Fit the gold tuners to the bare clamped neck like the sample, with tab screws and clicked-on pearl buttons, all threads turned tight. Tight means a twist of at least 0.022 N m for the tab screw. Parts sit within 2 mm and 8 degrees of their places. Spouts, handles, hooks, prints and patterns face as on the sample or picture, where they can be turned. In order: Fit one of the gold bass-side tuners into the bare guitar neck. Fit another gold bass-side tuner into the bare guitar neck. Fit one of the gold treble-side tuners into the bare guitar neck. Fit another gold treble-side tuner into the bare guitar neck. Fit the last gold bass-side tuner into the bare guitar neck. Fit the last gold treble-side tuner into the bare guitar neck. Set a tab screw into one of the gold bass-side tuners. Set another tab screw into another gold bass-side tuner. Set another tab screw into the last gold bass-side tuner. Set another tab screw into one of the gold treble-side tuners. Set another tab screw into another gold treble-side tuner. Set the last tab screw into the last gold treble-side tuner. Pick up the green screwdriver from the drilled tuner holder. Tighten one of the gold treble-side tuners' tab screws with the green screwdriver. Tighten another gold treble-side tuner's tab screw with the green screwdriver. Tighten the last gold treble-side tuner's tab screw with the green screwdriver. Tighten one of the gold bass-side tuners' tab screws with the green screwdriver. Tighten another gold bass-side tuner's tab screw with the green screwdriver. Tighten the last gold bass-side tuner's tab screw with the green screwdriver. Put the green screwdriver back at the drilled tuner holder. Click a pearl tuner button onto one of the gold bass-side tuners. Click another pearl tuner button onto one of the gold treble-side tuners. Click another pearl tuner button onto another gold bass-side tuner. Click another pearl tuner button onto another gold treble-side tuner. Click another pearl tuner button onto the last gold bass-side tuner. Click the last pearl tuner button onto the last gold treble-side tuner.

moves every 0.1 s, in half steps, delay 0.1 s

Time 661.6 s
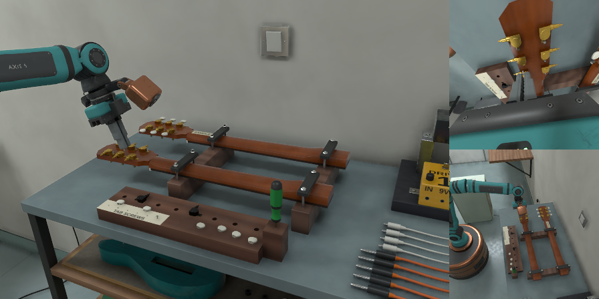C525 R431609495530595488544497590004

R497514500501500501500
hold
hold
R499498499
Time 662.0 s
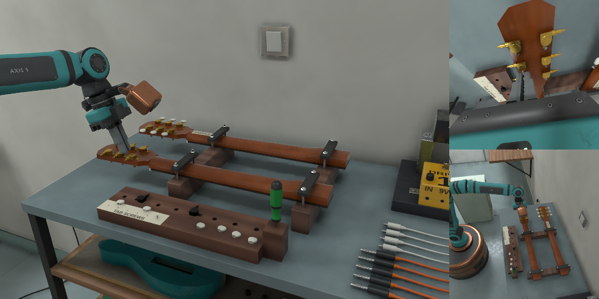C525 R431611496530595489544497590004

hold
hold
R499500499
R499502499
